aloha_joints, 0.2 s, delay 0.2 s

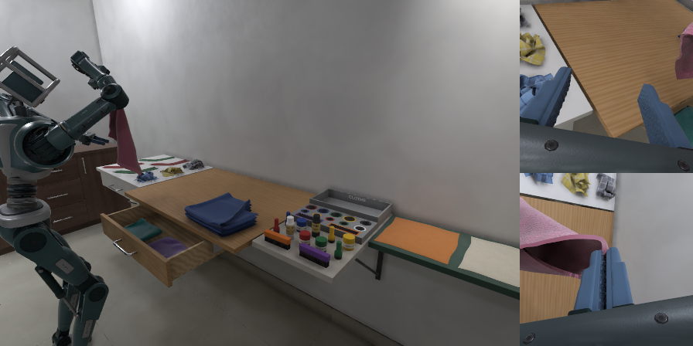R joints 122 13 -60 93 -99 98 -33, 419 37 1418, 69 33 -64, 58 27 77, 3. L joints 13 120 -36 134 73 15 -158, 419 289 1120, 76 -54 -36, -58 -81 0, 66. Torso joints 443. Base. Camera -163 -1512 1403, 71 64 -29, 67 -74 -1
[0.230, 2.095, -0.637, 2.347, 1.282, 0.261, -2.758, 0.60, 2.137, 0.235, -1.044, 1.630, -1.724, 1.712, -0.569, 0.03, 0.443, 0.000, 0.000, 0.000]

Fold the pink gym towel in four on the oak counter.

[0.231, 2.096, -0.638, 2.347, 1.282, 0.261, -2.758, 0.60, 2.138, 0.235, -1.044, 1.630, -1.724, 1.712, -0.569, 0.04, 0.443, 0.000, 0.000, 0.000]
